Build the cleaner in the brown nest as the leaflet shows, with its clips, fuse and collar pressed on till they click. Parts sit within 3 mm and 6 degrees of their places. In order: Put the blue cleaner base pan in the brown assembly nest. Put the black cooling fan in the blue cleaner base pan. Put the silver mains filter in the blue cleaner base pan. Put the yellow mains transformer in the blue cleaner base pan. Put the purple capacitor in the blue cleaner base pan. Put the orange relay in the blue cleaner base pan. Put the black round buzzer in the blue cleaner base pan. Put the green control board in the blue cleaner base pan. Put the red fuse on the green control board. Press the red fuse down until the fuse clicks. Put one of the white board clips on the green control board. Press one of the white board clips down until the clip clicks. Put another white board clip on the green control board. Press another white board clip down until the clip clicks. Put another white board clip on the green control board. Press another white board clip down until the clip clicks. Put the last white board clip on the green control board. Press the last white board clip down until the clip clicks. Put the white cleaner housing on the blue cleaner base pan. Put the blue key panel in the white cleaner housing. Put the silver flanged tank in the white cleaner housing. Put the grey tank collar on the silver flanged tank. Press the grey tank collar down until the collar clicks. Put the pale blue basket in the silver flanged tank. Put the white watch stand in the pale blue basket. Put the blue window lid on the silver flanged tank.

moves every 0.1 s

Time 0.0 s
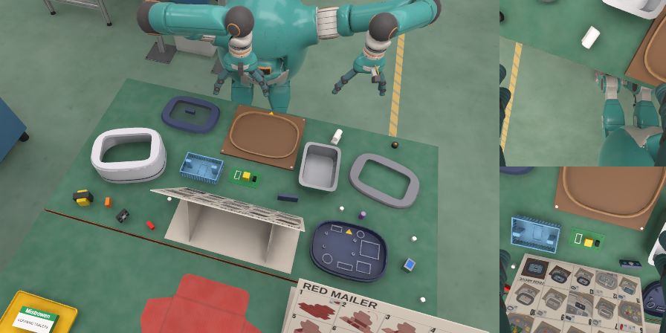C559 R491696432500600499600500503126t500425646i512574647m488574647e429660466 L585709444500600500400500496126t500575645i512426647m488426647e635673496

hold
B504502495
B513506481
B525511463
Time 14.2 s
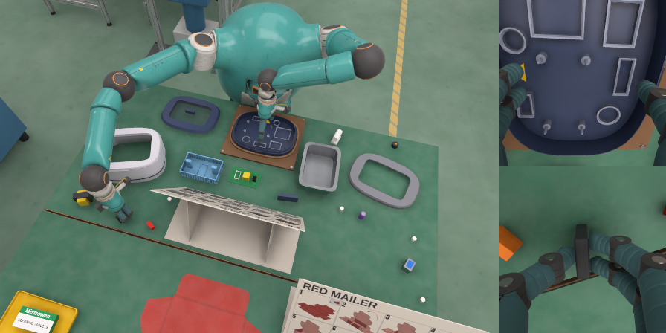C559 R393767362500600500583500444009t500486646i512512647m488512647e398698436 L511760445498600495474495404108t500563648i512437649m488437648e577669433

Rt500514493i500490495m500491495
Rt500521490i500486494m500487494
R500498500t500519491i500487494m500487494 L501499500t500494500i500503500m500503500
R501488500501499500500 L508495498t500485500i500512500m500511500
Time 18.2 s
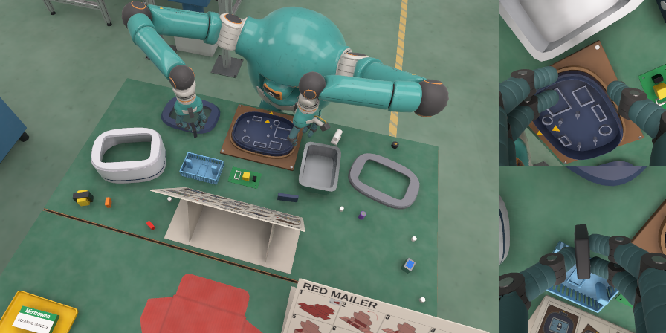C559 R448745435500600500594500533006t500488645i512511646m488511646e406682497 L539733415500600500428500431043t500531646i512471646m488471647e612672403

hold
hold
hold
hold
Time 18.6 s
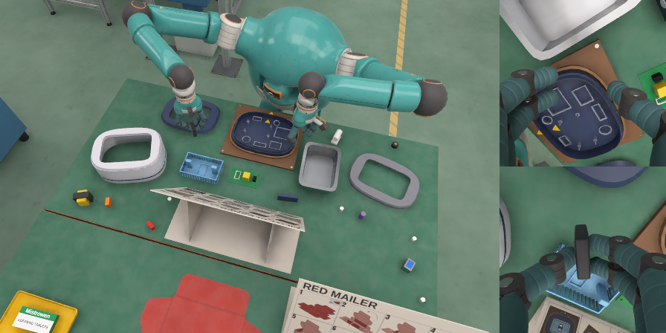C559 R448745435501600500594500533006t500488645i512511646m488511646e406682497 L539733416500600500428500431043t500531646i512471646m488471647e612672403

hold
R511502500500495500500 L507503492500496500500
R523504500500489500500 L515506483500491500500
R539507499500482500500 L525509471500485500500
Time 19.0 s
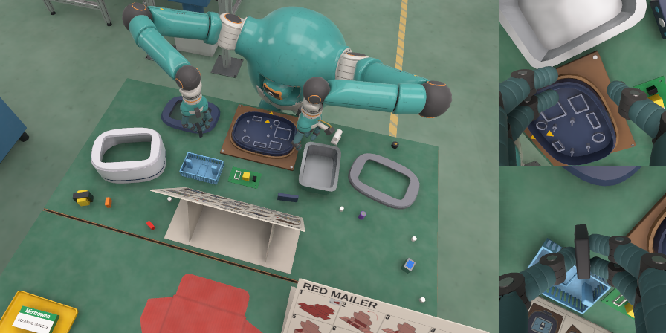C559 R453746435500600500591500541006t500488645i512511646m488511646e407682494 L542734412500600500432500426043t500531646i512471646m488471647e616674403

R550509498500477500500 L532511463500481500500
R556511499500474500500e521496459 L536514458500478500500
R560512499500472500500e527496455 L538515456500477500500
R561512499500471500500e532499453 L539514455499476500500
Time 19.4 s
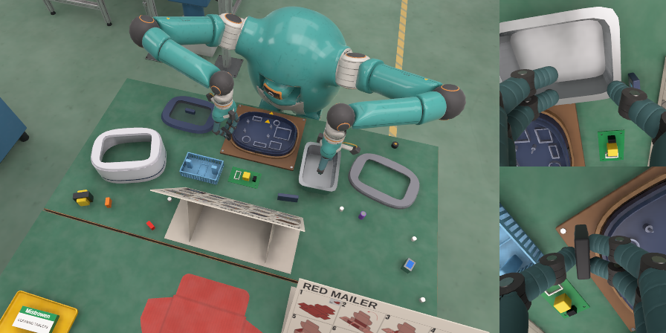C559 R480751435500600500565500576006t500488645i512511646m488511646e416680477 L559741392500600501463501407043t500531646i512471646m488471647e630682408

R560512499500471499500e536503454 L539514455499476500500
R557511499500473499500e537502459 L539514456499477500500
R551511499500476499500 L538514456499477499500
R537511499499483500500 L538515455500477499500
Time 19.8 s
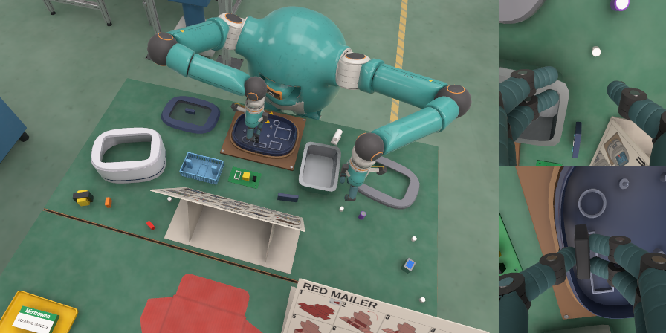C559 R504756435500600500532500595006t500488645i512511646m488511646e432681458 L577747372500600500498500400043t500531646i512471646m488471647e639688413

R522511500499490500500 L538515455500476500500
R509507500500495499500 L538514456499477500500
L538514455499477500500
L538514455499477500500
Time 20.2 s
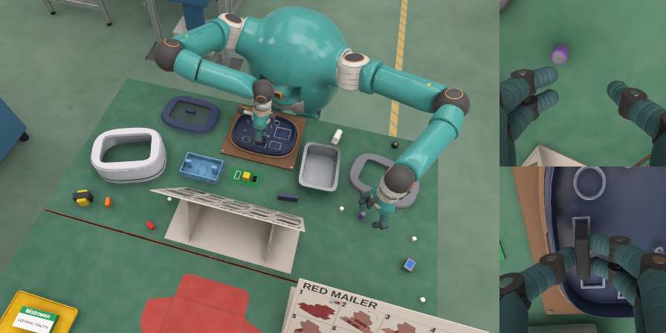C559 R508759435500600500525500597006t500488645i512511646m488511646e437683454 L594754353500600501533501406043t500531646i512471646m488471647e639690412

L537514455499476499500e488501488
L537515455499476499500e483501484
L537514454499477500500e479504481
L536514458500479500500
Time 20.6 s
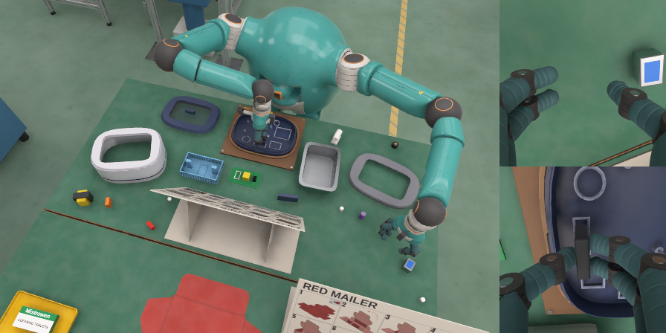C559 R507759435500600500526500597006t500488645i512511646m488511646e437683454 L611760333500600501564501423043t500531646i512471646m488471647e632692406

L533512461499480500500
L525510470499484499500
L516507479499490499500
R500500500 L507503489499495500500
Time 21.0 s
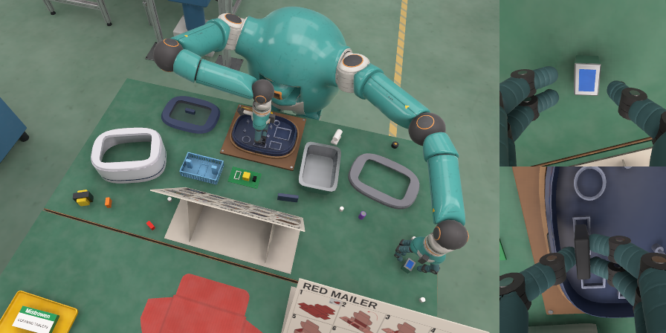C559 R507759435500600500526500597006t500488645i512511646m488511646e437683454 L621764322500600500578500438043t500531646i512471646m488471647e621698397

hold
hold
hold
R500505500502501500500
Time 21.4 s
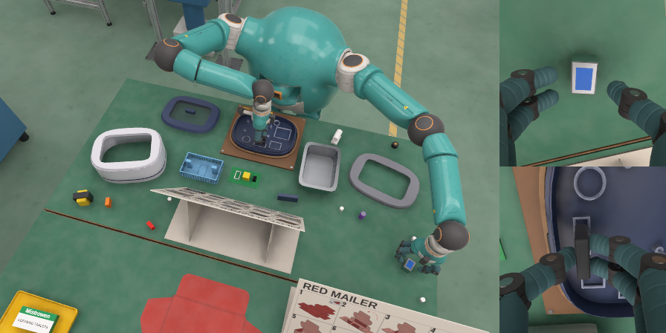C559 R507759435500600500526500597006t500488645i512511646m488511646e437683454 L621764322500600500578500438043t500531646i512471646m488471647e621698396

R500510499503501499500
R500510499
R499507500501500500500
R499506501 L500500500
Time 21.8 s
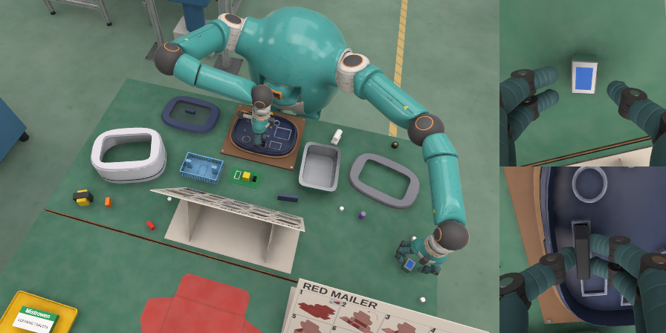C559 R507762434501600503527497596006t500488645i512511646m488511646e437686453 L621764322500600500578500438043t500531646i512471646m488471647e621698396

R500506500
hold
hold
R500500500t500513494i500489495m500489495 L501505500t500496500i500504500m500504500
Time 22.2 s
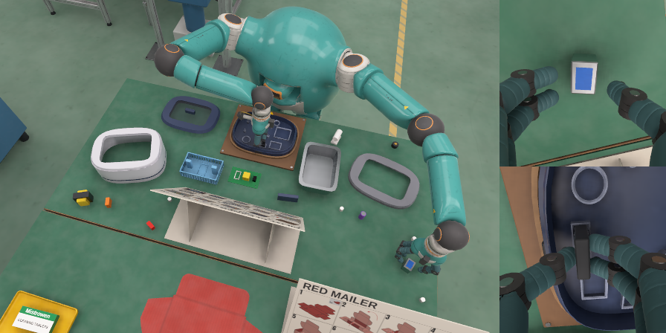C559 R507763434501600503527497596006t500488645i512511646m488511646e437687453 L621764322500600500578500438043t500531646i512471646m488471647e621698396

Rt500504499i500496499m500496499 L502510501501500500500t500495500m500505500
R500499500t500499500i500501500m500501500 L501512501t500495500i500504500m500505500
R500498500t500498500i500502500m500502500 L501510500t500495500i500504500m500505500
R500495500t500498500i500503500m500503500 L500507500t500495500i500504500m500505500
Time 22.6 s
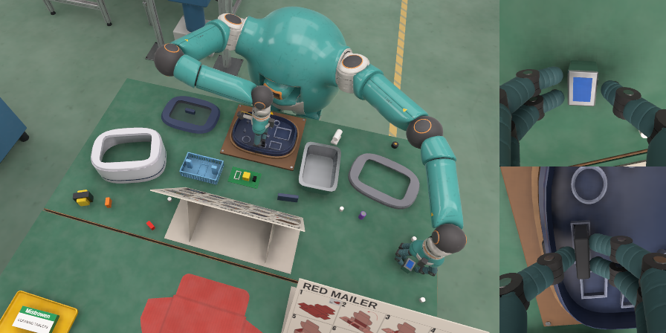C559 R507763435501600503526497596011t500485645i512513647m488513646e437687453 L621768322500600501578500438031t500524646i512475646m488476647e620700396

R500491500 L500505500t500495500i500504500m500505500
R500487500 Lt500495500i500504500m500505500
R500486500t500499500 Lt500495500i500504500m500505500
R500491500i500501500m500501500 Lt500499500i500504501m500501500
